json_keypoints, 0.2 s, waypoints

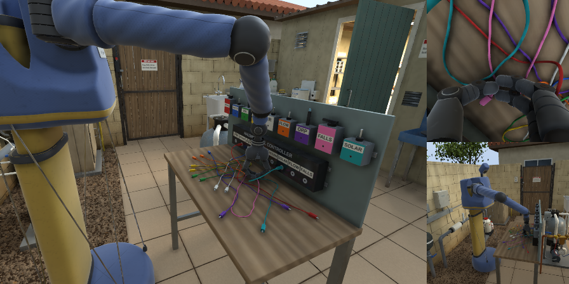R 811 -222 21, 5 5 -100, -86 51 -2, 0, tips 0 -10 159, 15 5 160, -15 5 160. Base. Camera 278 -1074 550, 31 89 -33, 94 -33 2
{"arm": {"points": [805.6, -227.7, 140.5, 820.0, -227.2, 20.9, 802.8, -216.9, 20.6], "thumb": [0.0, -9.8, 159.2], "index": [15.2, 5.3, 159.8], "middle": [-15.2, 4.7, 160.0]}, "base": [0.0, 0.0, 0.000]}

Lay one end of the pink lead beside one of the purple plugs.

{"arm": {"points": [783.1, -219.9, 176.1, 793.7, -222.1, 56.2, 775.2, -214.7, 56.1], "thumb": [0.0, -0.7, 153.1], "index": [15.2, -2.1, 156.0], "middle": [-15.2, -1.8, 156.5]}, "base": [0.0, 0.1, 0.000]}
